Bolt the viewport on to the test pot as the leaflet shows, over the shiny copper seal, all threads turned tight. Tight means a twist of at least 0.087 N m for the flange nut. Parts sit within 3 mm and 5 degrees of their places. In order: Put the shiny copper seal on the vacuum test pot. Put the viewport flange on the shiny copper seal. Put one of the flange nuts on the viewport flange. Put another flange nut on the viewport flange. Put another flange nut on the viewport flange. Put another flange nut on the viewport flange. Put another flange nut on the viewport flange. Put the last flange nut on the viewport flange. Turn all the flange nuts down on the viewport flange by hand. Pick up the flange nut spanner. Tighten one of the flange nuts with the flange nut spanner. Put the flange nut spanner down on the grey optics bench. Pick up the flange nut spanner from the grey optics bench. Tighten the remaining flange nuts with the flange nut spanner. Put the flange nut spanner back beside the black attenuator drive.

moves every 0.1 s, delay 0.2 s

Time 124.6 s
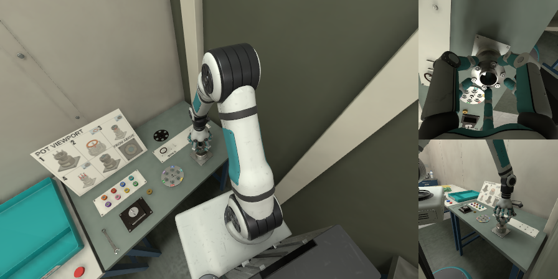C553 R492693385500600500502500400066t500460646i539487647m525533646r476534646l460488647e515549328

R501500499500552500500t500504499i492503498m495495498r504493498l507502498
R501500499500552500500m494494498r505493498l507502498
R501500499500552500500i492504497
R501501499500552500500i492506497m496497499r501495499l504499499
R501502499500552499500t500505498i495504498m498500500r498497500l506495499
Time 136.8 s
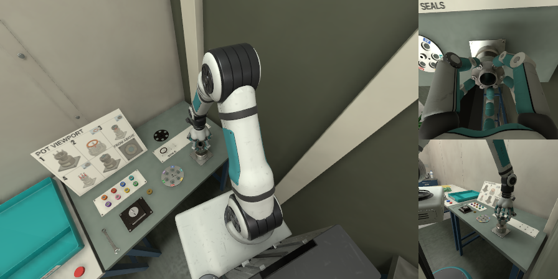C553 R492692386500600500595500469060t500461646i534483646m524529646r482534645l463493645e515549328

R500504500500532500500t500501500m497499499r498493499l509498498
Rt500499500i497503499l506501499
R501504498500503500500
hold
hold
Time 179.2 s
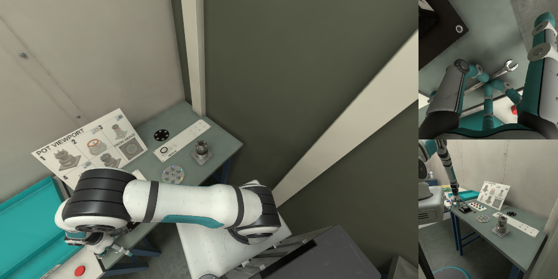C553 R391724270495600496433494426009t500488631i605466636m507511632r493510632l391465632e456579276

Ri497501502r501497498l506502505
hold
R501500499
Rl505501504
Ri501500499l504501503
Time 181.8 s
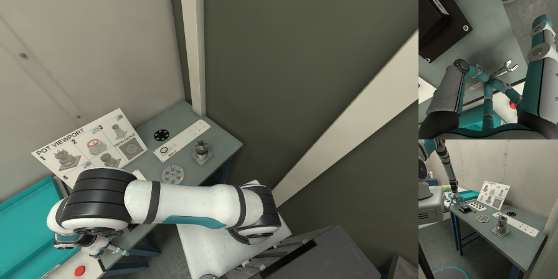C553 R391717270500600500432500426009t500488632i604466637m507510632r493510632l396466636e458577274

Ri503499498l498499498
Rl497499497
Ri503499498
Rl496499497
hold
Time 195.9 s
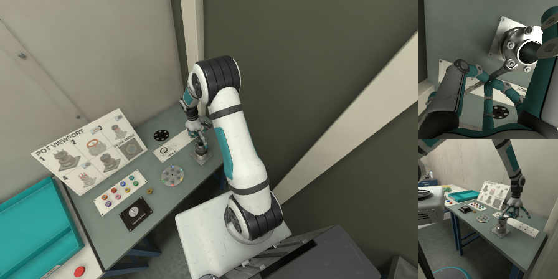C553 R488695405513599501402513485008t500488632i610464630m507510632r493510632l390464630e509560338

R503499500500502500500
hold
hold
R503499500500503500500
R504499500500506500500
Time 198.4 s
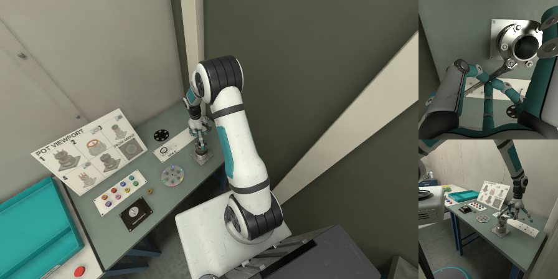C553 R492695405512599497402513515008t500488632i610464630m507510632r493510632l390464630e511560340

hold
R503499499500503500500
R504499499500505500500
R504499499500504500500
hold
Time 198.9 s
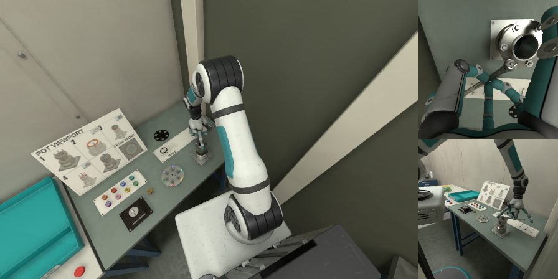C553 R492695405513599497403513518008t500488632i610464630m507510632r493510632l390464630e511560340

hold
R499499499500493501500
R496499499500488501500
R497499500500491500500
hold
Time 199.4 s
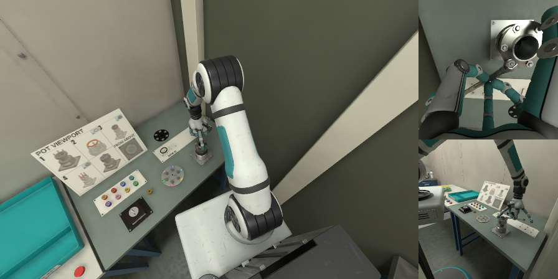C553 R492695405512599497402513514008t500488632i610464630m507510632r493510632l390464630e511560340

R500499502
R500499504
R500499505
R500499505
R501500503
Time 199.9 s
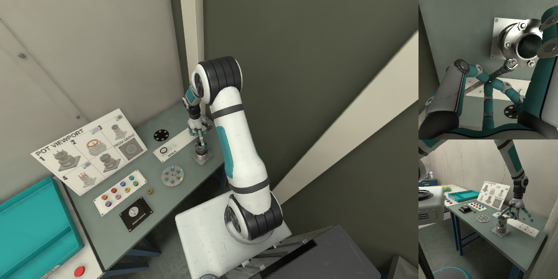C553 R491695407513599498401513509008t500488632i610464630m507510632r493510632l390464630e510561340

R501499501
hold
hold
R501495499501500501500
R502491499501502502500
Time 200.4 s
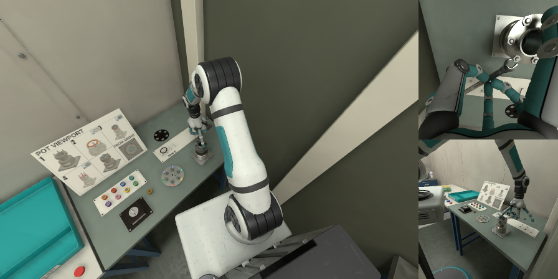C553 R491695408513599498401513509008t500488632i610464630m507510632r493510632l390464630e510562341

R510491498501510502500
R519494497500518501500
R526496495500524501500
R529498493500527500500
R526501492500525500500
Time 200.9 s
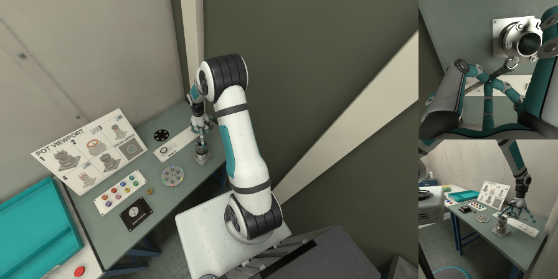C553 R496692407510599497405510528008t500488632i610464630m507510632r493510632l390464630e513559339

R520503493500520500500
R511506496500511500500
R504506499
R501504499
hold
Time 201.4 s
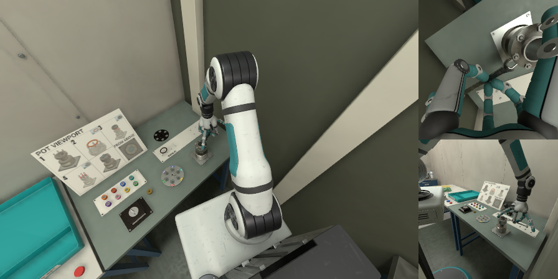C553 R505694404508599494420510559008t500488632i610464630m507510632r493510632l390464630e518557340

hold
hold
R500499499499500499500
R500500499498499498500
R500500498498499498500
R500500497
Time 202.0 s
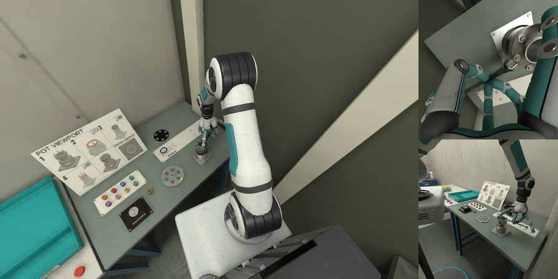C553 R505695404509599493420511559008t500488632i610464630m507510632r493510632l390464630e518558340

R499500495
R499499493500501500500
R501499493500506500500
R504499493500511500500
R507499493500517500500
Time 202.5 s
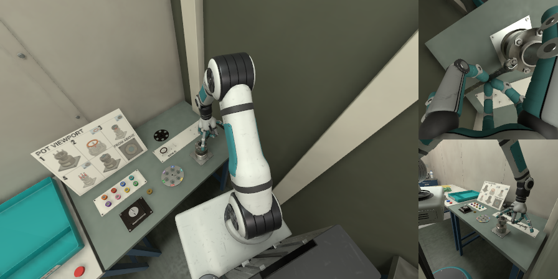C553 R505695402511599491421514559008t500488632i610464630m507510632r493510632l390464630e517558340

R508499493500521500500
R508499492500523500500
R508499491500523500500
R506499492500520500500
R505499494500516500500
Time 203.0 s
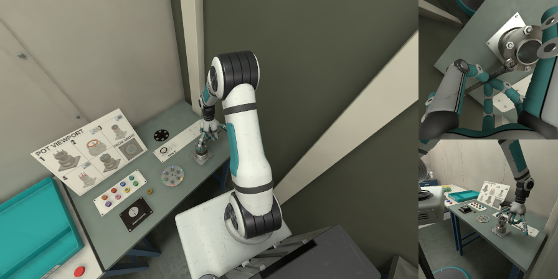C553 R508695399507599488443514581008t500488632i610464630m507509632r493510632l390464630e520557339

R503499496500509500500
hold
hold
R502499496500507500500
R503499493500516500500
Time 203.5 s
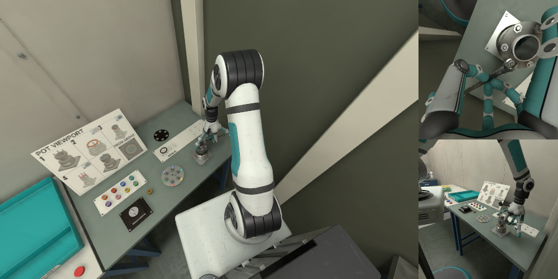C553 R509695396505599487464514592008t500488632i610464630m507509632r493510632l390464630e521556339

R504499490500521501500
R504499489500523501500
R503499489500522500500
R502499491500518500500
R501499495500510500500
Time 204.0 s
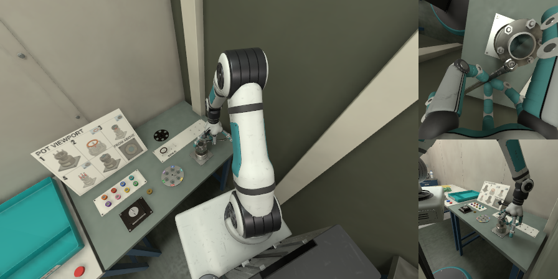C553 R510695392500599486493514599008t500488632i610464630m507510632r493510632l390464630e523554337

hold
hold
R501499499500500500500
hold
R501499498500503500500
R501499496500507500500
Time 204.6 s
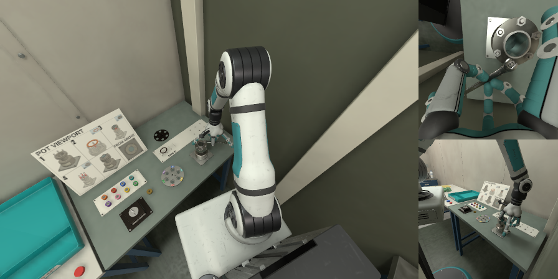C553 R511695390498599486510514599008t500488632i610464630m507509632r493510632l390464630e524553336

R501499495500509500500
R500499495501510500500
R500499496501508500500
hold
hold
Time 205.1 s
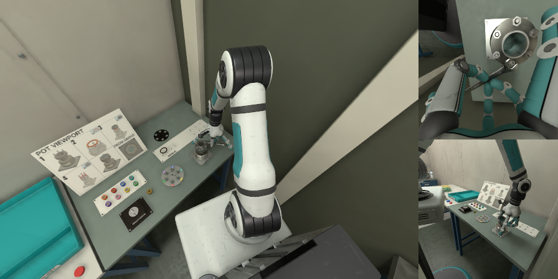C553 R510695389496599487522513597008t500488632i610464630m507509632r493510632l390464630e524552335

hold
hold
hold
R500500499
hold
hold
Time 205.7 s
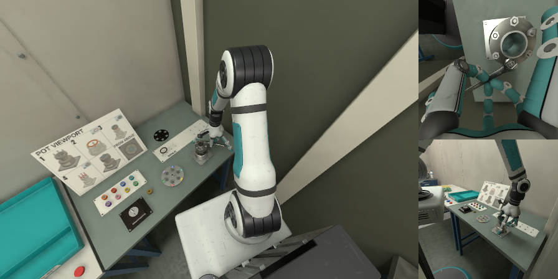C553 R510695388496599487525513596008t500488632i610464630m507509632r493510632l390464630e524552335

hold
R500499497500505500500
R500499495500509500500
R500499494500510500500
R500499495500509500500
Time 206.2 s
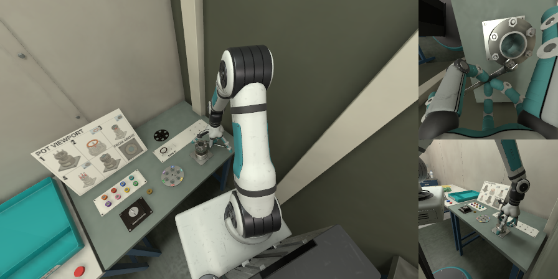C553 R510695387495599488532513594008t500488632i610464630m507509631r493510632l390464630e524552334

R500499496500506500500
hold
hold
hold
R500499498500504500500
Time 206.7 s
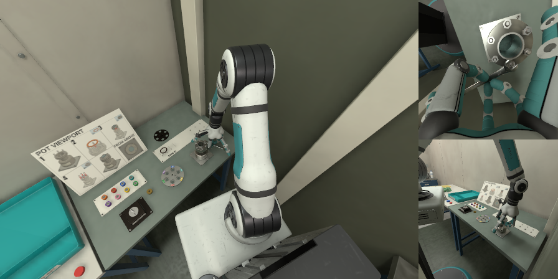C553 R510695386494599488540513591008t500488632i610464630m507509631r493510632l390464630e524551334

R500499496500509500500
R499499495500510500500
R499499495500509500500
R500499496500506500500
hold
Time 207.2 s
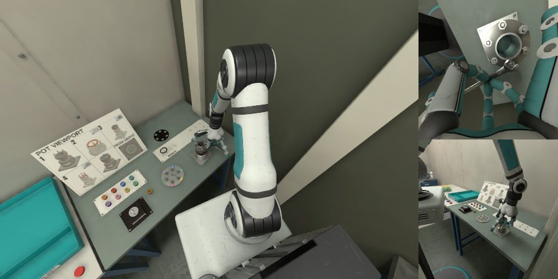C553 R509695385493599489552513584008t500488632i610464630m507509631r493510632l390464630e525550333

hold
R500500498500503501500
R499500497500506501500
R500499498500504500500
hold
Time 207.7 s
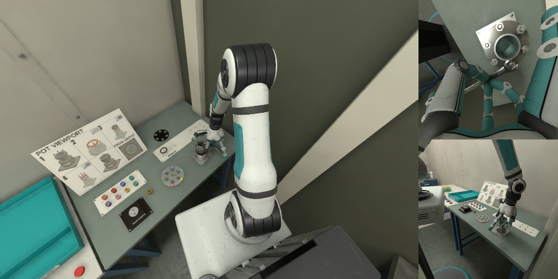C553 R509695384491599489557514581008t500488632i610464630m507509631r493510632l390464630e525550332

hold
R502499501500494500500
R503499503500489500500
R502499503500492500500
R502499500
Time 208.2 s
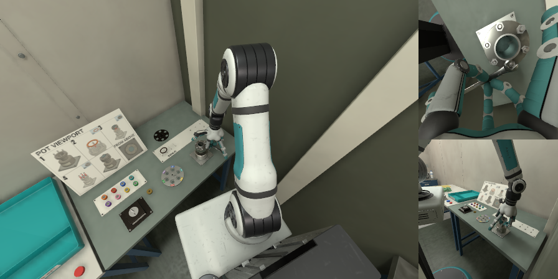C553 R509695384492599489554514583008t500488632i610464630m507509631r493510632l390464630e525550332

R503499499
R505499498
R507499498
R507499498
R505499498
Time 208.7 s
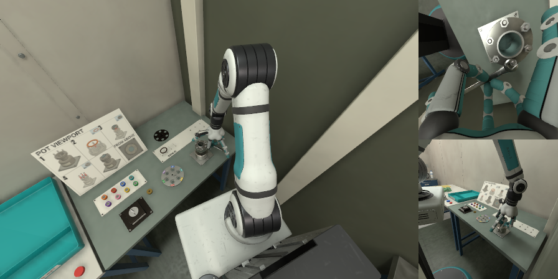C553 R510695385493599488550514586008t500488632i610464630m507509631r493510632l390464630e525550333

hold
hold
hold
R501496501501497499500
R503493505502492498500
R504494512501479499500
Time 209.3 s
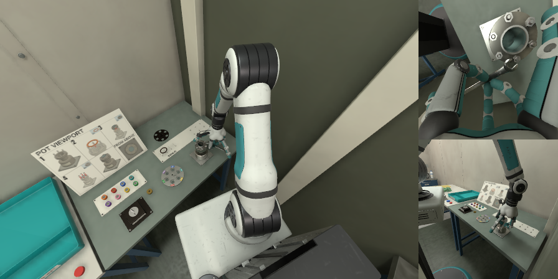C553 R512695384493599488549514586008t500488632i610464630m507509631r493510632l390464630e526550332

R503497518500466500500
R501499521500459500500
R498499522501457499500
R495499521501456499500
R491499520500456500500
